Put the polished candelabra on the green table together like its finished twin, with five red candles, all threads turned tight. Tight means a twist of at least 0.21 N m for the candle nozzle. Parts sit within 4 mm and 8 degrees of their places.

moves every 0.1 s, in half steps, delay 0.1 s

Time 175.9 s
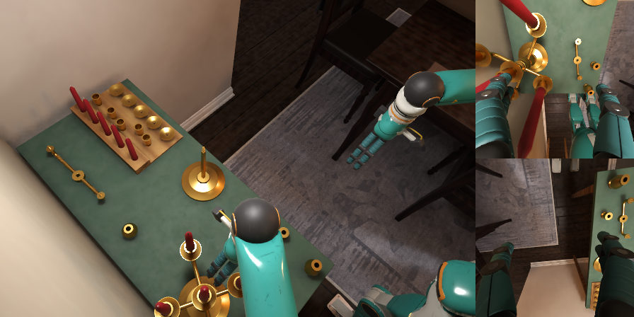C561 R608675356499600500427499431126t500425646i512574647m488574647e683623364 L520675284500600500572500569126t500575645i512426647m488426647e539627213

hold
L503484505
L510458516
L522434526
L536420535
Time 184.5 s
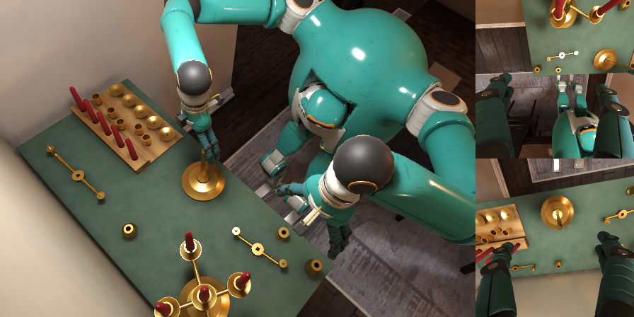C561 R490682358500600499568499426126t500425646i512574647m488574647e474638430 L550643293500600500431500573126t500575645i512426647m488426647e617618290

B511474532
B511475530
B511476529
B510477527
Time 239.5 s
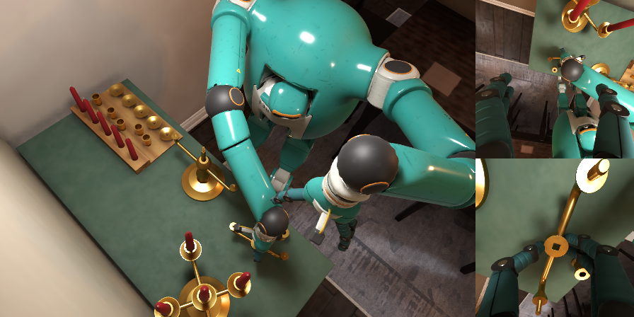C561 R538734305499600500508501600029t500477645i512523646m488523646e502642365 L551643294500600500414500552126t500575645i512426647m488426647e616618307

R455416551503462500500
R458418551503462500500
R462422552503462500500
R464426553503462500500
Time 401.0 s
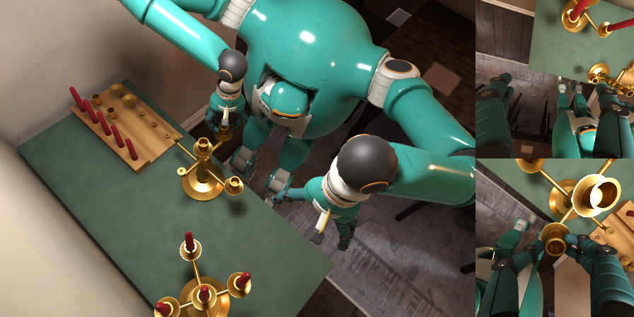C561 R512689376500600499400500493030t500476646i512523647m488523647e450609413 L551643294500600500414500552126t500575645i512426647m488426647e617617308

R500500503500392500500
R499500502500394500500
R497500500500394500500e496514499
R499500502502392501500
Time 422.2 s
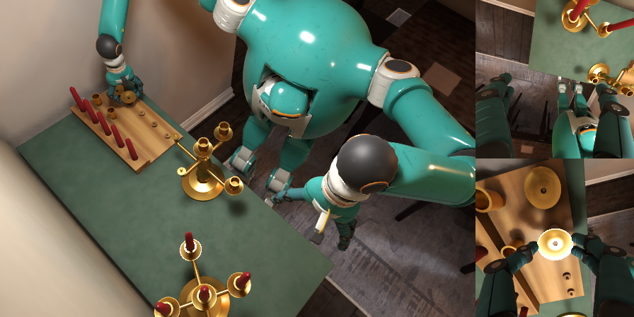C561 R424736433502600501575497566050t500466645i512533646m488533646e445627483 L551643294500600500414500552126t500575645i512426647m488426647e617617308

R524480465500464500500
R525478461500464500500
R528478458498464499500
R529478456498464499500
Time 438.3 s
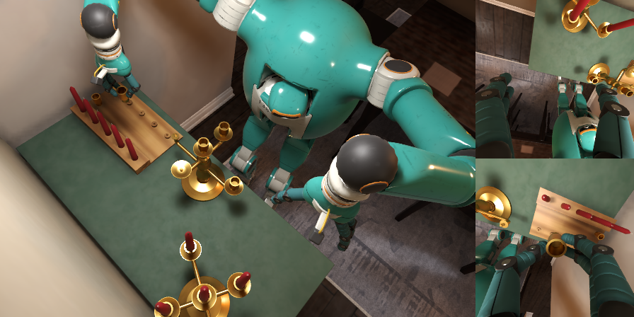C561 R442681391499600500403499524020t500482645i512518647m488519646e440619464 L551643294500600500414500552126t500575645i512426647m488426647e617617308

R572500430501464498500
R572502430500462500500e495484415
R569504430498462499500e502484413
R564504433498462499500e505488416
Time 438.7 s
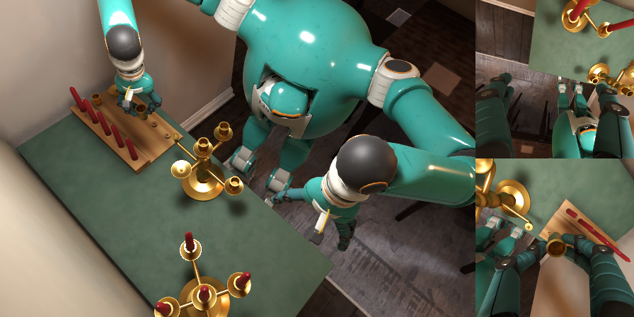C561 R458681376499600501400499496020t500482645i512518646m488519646e439615446 L551643294500600500414500552126t500575645i512426647m488426647e617617308

R557506438500462500500e509494421
R550498440500462500500
R545496446500464500500
R539496454498464499500
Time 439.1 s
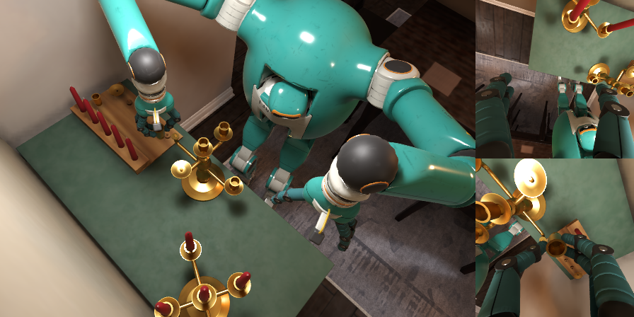C561 R470682362499600501406499467020t500482645i512518646m488519646e441614429 L551643294500600500414500552126t500575645i512426647m488426647e617617308

R532494459498462499500
R528494463500462500500
R521494468500462500500
R517494473500462500500
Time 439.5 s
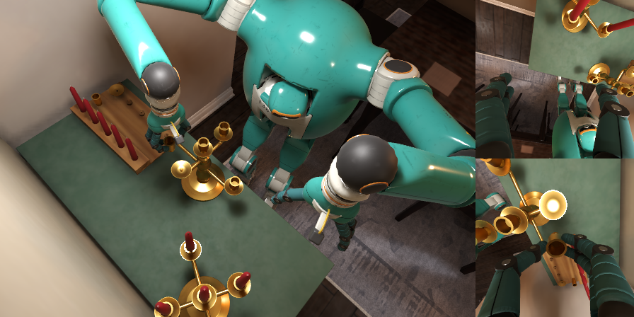C561 R477680354499600500419499442020t500482645i512518646m488519646e444615419 L551643294500600500414500552126t500575645i512426647m488426647e617617308

R514496478500462500500e509500476
R513498482500462500500i500488495e510498479
R510500485498464499500e506504484
R507504485500464500500e504506485
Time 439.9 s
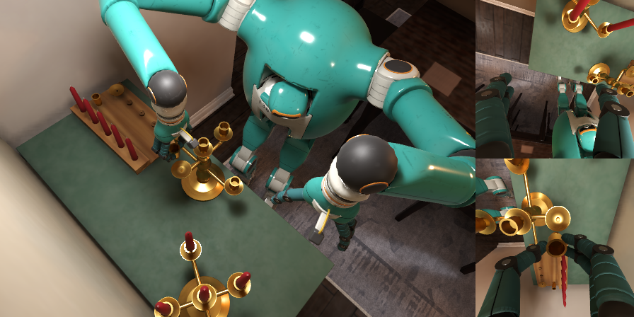C561 R480680349499600500439499421020t500482645i512518646m488519646e446615415 L551643294500600500414500552126t500575645i512426647m488426647e617617308

R505508488500462500500e503508487
R504512493501464498500e501510490
R501516496501466498500e498512493
R501514498500472500500
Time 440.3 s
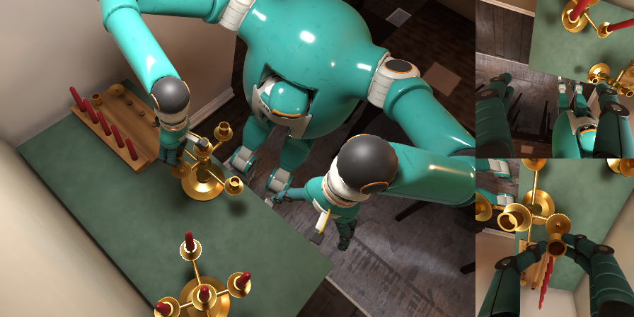C561 R481682347499600500463500407020t500481645i512518646m488519646e446618412 L551644294500600500414500552126t500575645i512426647m488426647e617617308

R500510500499482502500
R500506500500490500500
hold
hold
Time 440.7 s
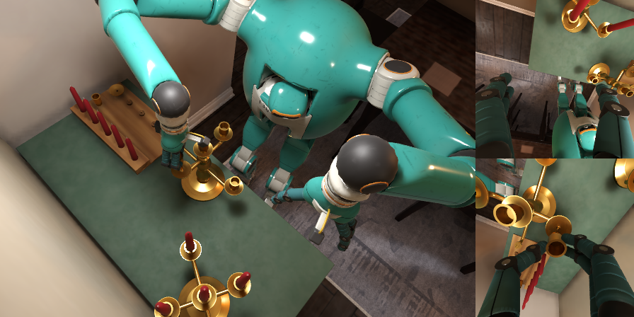C561 R481684347499600500474500403020t500481645i512518646m488519646e446619412 L551643294500600500414500552126t500575645i512426647m488426647e617617308

hold
R501500498
R504502495
R506502492
R506504492
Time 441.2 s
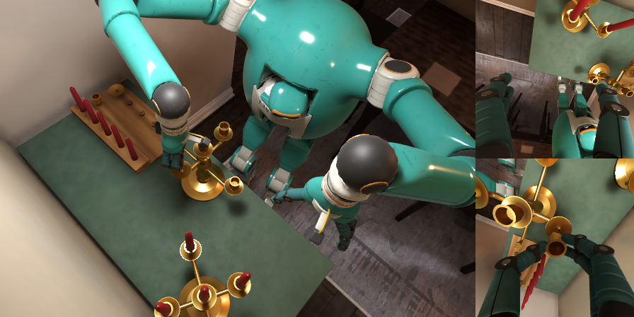C561 R482684346499600500475500403020t500481645i512518646m488519646e446619411 L551643294500600500414500552126t500575645i512426647m488426647e617617308

R506504492
R506504492
R505506494
R503508497
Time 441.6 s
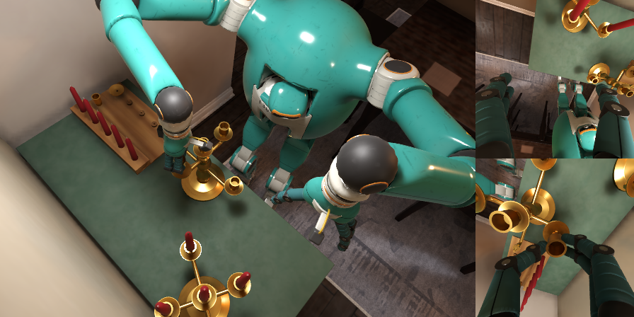C561 R483685344499600500475500403020t500481645i512518646m488519646e447620409 L551643294500600500414500552126t500575645i512426647m488426647e617617308

R500510500
R500512500
R500512500
R500510500
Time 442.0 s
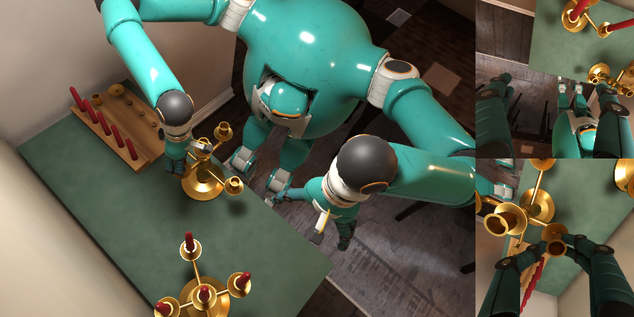C561 R483688344499600500475500403020t500481645i512518646m488519646e447621408 L551643294500600500414500552126t500575645i512426647m488426647e617617308

R500510500
hold
R500500500
hold
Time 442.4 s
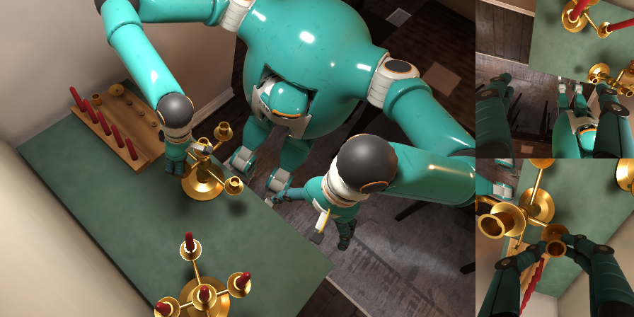C561 R483689344499600500475500403020t500481645i512517645m488519646e446621408 L551643294500600500414500552126t500575645i512426647m488426647e617617308

hold
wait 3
R501500498499544502500
R503500497499590502500
R503500497497606500500e507486498
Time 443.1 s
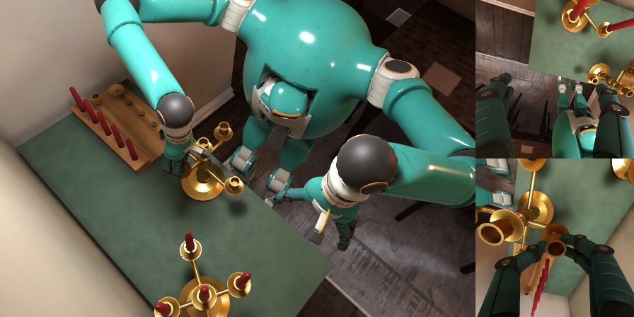C561 R483689344499600500445499417020t500481645i512517646m488519646e447621408 L551643294500600500414500552126t500575645i512426647m488426647e617617308

R501500498497606500500
R501500498499606502500
R503500497499606502500e507484498
R501500498497606500500
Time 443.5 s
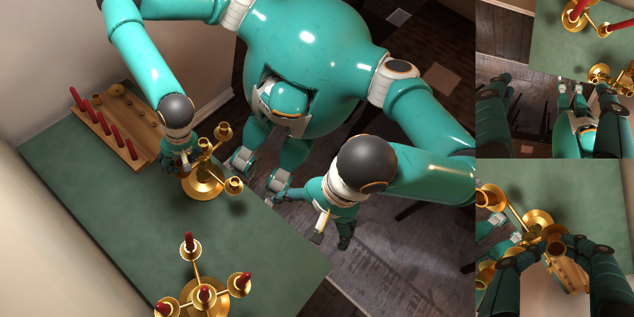C561 R483689344499600500404499472020t500481645i512518646m488519646e448618408 L551643294500600500414500552126t500575645i512426647m488426647e617617308

R500500497497606500500
R500500497499606502500e508482499
R500500497499606502500
R500500497499606502500
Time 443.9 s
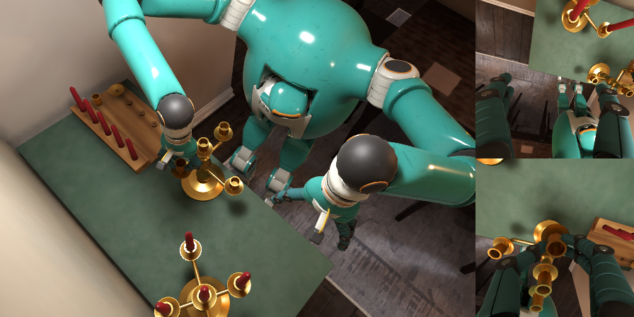C561 R483689343499600500418499557020t500481645i512518646m488519646e450614408 L551643294500600500414500552126t500575645i512426647m488426647e617617308

R498498499497606500500e508484499
R498498499497606500500
R498500499499606502500
R500500500500606500500e511480499
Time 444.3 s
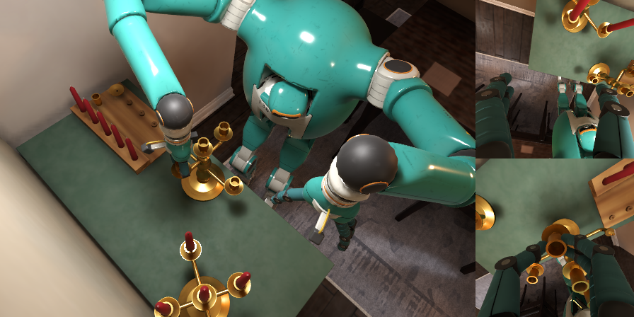C561 R483689343499600500484500599020t500481645i512518646m488519646e451611408 L551643294500600500414500552126t500575645i512426647m488426647e617617308

R500498500499608502500
R500498500499608502500
R500498500499606502500
R500498500499606502500e513478500
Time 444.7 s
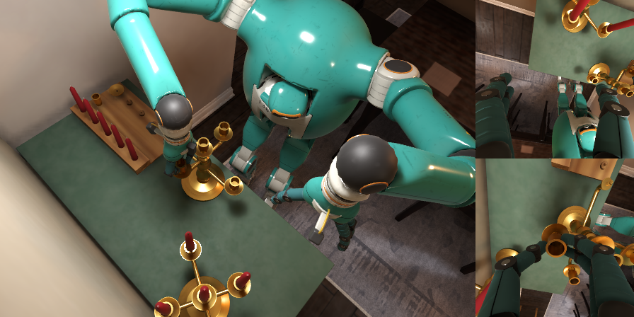C561 R483689343499600500560501580020t500481645i512518646m488519646e453607408 L551643294500600500414500552126t500575645i512426647m488426647e617617308

R500498500497606500500
R500498500497606500500
R500498500499606502500m500494499e517476499
R502498501500606500500
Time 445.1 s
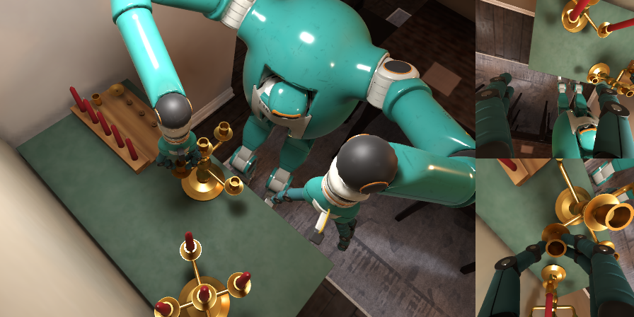C561 R483689344499600500599501512020t500481645i512518646m488519646e457602408 L551643294500600500414500552126t500575645i512426647m488426647e617617308

R502498501499606502500
R502500501499606502500e524474496
R502498501499598502500
R500498500500562500500
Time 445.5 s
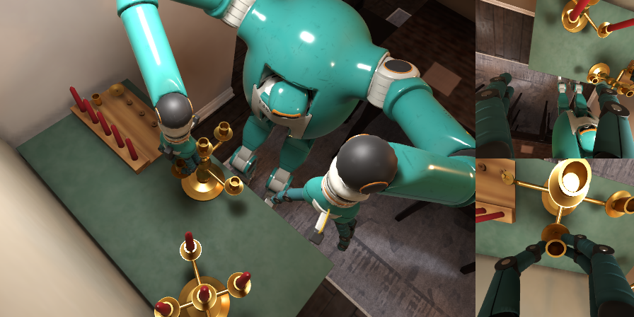C561 R483689344499600500580501439020t500481645i512518646m488519646e461597407 L551643294500600500414500552126t500575645i512426647m488426647e617617308

R500498500500522500500
R500498500
R500498500500500500500
Rt500509497i500491497m500496499
R500500500500496500500t500503499i500497499m500498500
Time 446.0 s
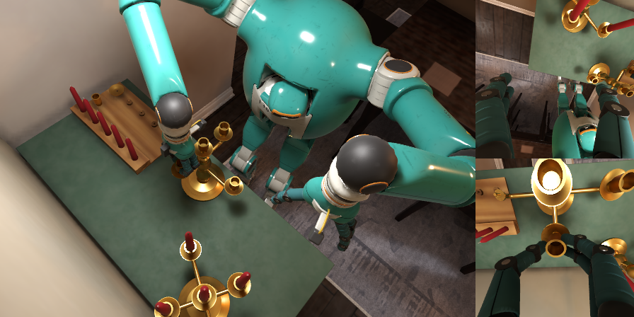C561 R483689344499600500573501432020t500481645i512518646m488519646e462597407 L551643294500600500414500552126t500575645i512426647m488426647e617617308

R500500500500486500500t500499500i500501500m500501500
R498500499500450500500t500498500i500502500m500502500
R498500499501412498500t500498500i500503500m500503500
R498500499503396500500
